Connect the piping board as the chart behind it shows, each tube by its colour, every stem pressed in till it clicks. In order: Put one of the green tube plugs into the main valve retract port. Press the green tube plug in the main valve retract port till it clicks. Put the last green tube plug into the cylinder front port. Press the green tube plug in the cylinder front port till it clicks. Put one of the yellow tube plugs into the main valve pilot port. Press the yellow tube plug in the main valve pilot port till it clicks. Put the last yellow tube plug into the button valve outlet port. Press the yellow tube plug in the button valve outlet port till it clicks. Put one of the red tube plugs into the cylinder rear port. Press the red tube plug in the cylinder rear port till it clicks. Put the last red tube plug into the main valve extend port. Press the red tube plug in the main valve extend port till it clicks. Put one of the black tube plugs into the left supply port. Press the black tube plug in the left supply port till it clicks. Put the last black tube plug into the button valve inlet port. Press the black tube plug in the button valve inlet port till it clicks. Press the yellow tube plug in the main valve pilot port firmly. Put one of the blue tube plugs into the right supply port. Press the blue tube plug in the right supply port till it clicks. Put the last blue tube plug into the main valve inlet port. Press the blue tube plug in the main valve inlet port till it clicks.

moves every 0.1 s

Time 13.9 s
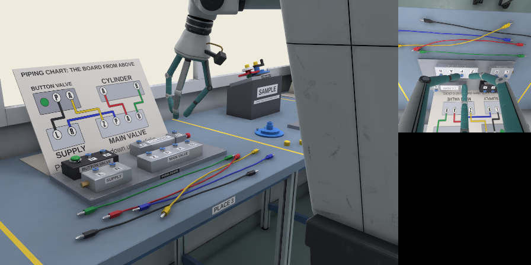C517 R487552473480596520407487466024t500481700i516509700m484509700e591484441

R492469511515486480500e464471507
R494467511515487480500e465470505
R497466512515489480500e466468503
R500467511515490479500e468467500
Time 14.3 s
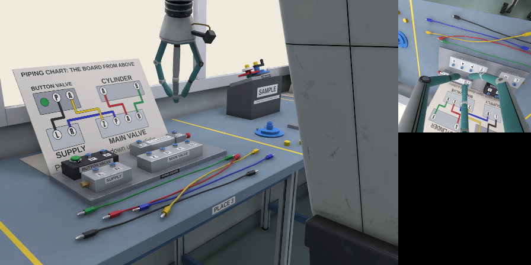C517 R485544477495595532413512452024t500481700i516509700m484509700e579474443

R504470510514491478500e469469499
R507477508512492478500e470470497
R510486505510494478500e474476497
R514496502507495479500e476482497
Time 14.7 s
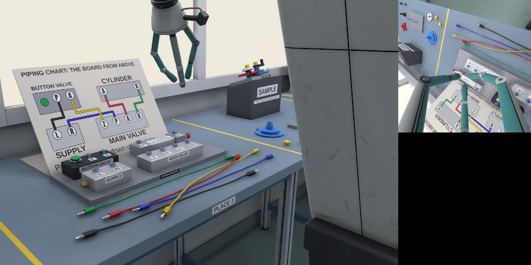C517 R489534482516586548426543447024t500481700i516509700m484509700e568464442

R516504500505497481500e479487497
R518513498502498482500e483490497
R518516497501499484500e483493497
R517517496500499486500e487496498
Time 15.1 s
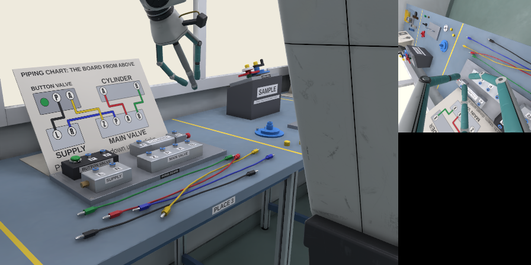C517 R495537483532579552439559447024t500481700i516509700m484509700e562459441

R517516496500500488500e490500499
R516515496500500490500e490500499
R515514496500501491500
R512511496499500493500
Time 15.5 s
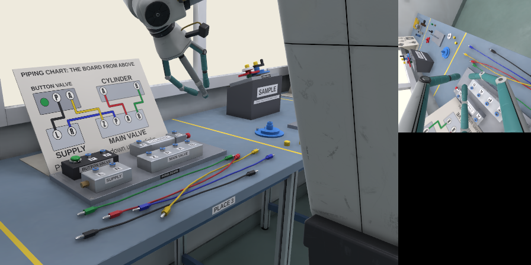C517 R502542482542574552447567447024t500481700i516509700m484509700e558459441

R509508496499500494500
R507505497e497502500
R504503498e498501500
Re500500500
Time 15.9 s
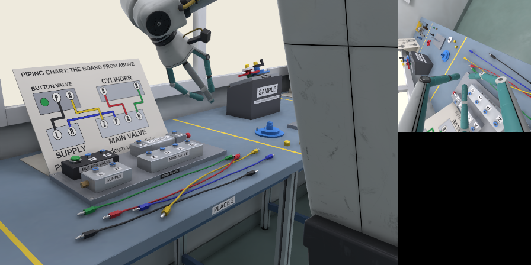C517 R505545482546573551451569446024t500481700i516509700m484509700e557459441

hold
hold
R504510502
R508522506
